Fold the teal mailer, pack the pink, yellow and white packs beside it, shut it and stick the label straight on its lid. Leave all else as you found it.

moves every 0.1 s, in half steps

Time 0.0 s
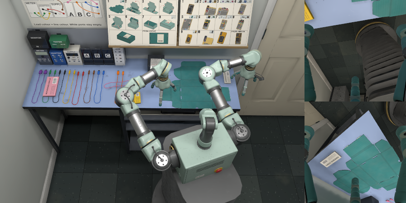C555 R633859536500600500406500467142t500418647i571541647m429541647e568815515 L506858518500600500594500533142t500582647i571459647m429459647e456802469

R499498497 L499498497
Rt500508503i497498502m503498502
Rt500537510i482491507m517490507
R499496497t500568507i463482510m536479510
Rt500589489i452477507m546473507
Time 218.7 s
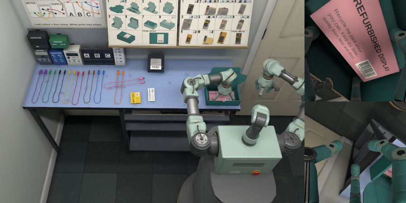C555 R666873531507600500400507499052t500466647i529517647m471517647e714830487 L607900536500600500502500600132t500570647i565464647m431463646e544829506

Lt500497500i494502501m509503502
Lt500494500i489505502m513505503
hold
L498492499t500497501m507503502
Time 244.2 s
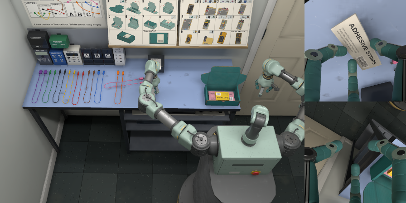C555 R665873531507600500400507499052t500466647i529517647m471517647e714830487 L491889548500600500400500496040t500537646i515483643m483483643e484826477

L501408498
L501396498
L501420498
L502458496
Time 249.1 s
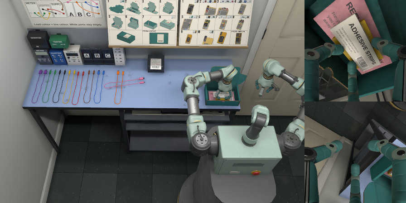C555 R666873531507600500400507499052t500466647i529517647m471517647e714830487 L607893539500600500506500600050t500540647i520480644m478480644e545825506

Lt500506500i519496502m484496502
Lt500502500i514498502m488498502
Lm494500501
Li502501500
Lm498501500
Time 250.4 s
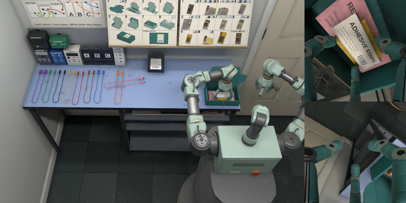C555 R666873531507600500400507499052t500466647i529517647m471517647e714830487 L607891539500600500506500600074t500545647i539477646m461478646e544824506

L499466497
L497448496
L497426496
L498412492
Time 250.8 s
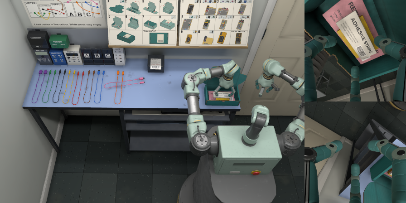C555 R666873531507600500400507499052t500466647i529517647m471517647e714830487 L607881539500600500506500600074t500545647i539477646m461478646e544819506

L497412485
L499438486
hold
L497492496
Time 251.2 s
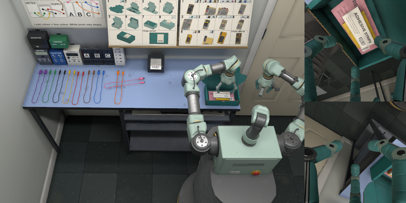C555 R666873531507600500400507499052t500466647i529517647m471517647e714830487 L607872537500600500506500600074t500545647i539477646m461478646e544811505

hold
hold
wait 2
L497498496
L495498497
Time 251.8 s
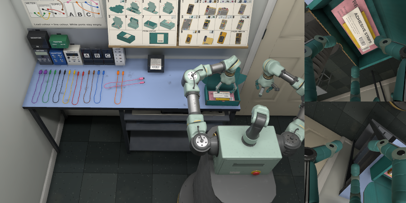C555 R666873531507600500400507498052t500466647i529517647m471517647e714830487 L607872537500600500506500600074t500545647i539477646m461478646e544811505

hold
L495498497
hold
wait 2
R497486476t500505500i495497500m504497500 L464496487t500493499i494503500m506503500
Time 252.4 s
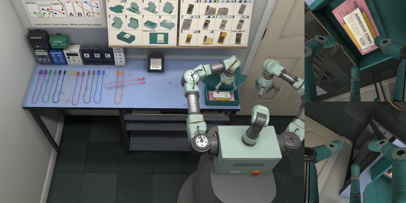C555 R666873531507600500400507499052t500466647i529517647m471517647e714830487 L606872537500600500506500600074t500545647i539477646m461478646e543811505

R493478462503496499500 L428494477t500488499i490506500m510506500
R482470491522478498500t500505500i495497500m504498500 L400490471t500488500i490506500m510506500
R471470537540456497500t500505500i496498500m504498500e484542509 L396490469t500489500i490506500m510506500
R466470575552442496500t500503499i497498499m503499499e468578517 L396492469t500499500i498501500m502501500
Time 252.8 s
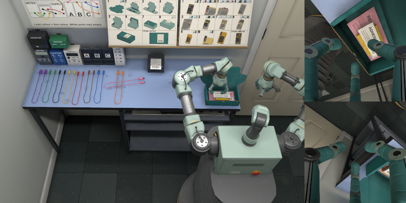C555 R663869531507599512401509487039t500472647i524514647m475514647e715830486 L592871533500600501506499600049t500532647i528483646m471484647e528810502

R469474583552440496500t500506498i492496497m508496498e466594513 L401492476500504500500t500496499i494504498m507504498
R480484558538458498500t500501500i498499500m501499500 L415490497509526505500t500495500i496503500m504502500
R490490527t500503499i496498499m504498499 L430484521519552510500t500496500i497502500
Rt500498501i503502501m498501501 L437482537526570514500t500500501i500500501m500500501
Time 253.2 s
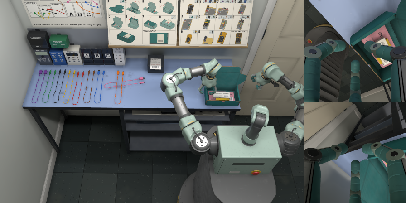C555 R659865543502593537408516463030t500476646i519511646m480512646e711842488 L576870532499600506520495598038t500527646i524487646m476486646e514807496

L436482543528574515500t500497499i496502499m504502499
L433484544528576515500t500499500i498501500m502501500
L431486544529576513500t500497499i497502499m504502499
L428486545529576513500t500501501i501499501m499500501
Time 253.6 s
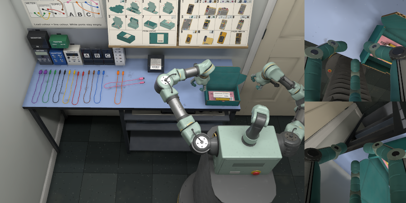C555 R659865543501593537409516463034t500475646i521513646m478513646e711843488 L564867541497597525563483576034t500525646i521488646m479488646e505804491

L430488542527570512500t500500501i501499501
L451490528520548509500
hold
L496496503504506502500
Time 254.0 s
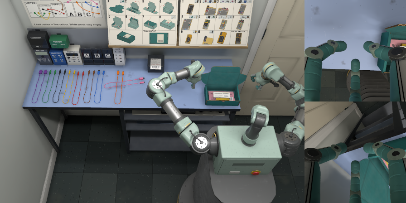C555 R659865543502593537408516463034t500475646i522513646m478513646e711843488 L554865547502593538585479549035t500525647i522487647m478488647e496805485

hold
hold
hold
hold
R502496496
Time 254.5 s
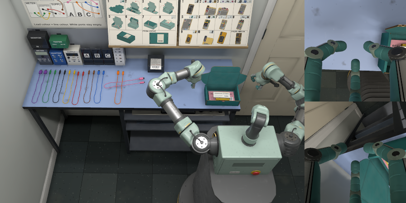C555 R659865543502593537408516463034t500475646i522513646m478513646e711843488 L555865547501593538585479548035t500525647i522487647m478488647e496805485

L502498496
hold
hold
hold
